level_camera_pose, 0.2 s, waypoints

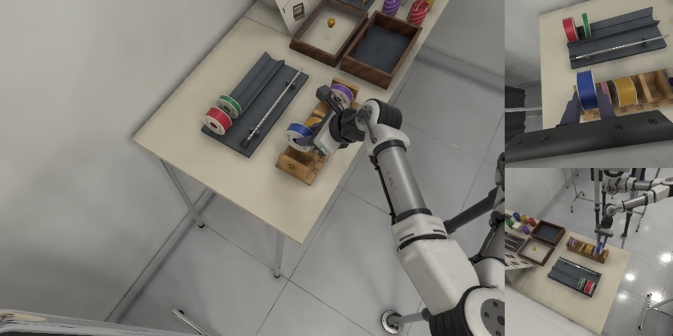R 94 745 449, -51 79 34, 55 0 84, 27. Camera 894, -4 90 44, 100 5 0
R524686362449579534555500584027

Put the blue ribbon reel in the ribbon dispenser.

R525690361450580534555500584000
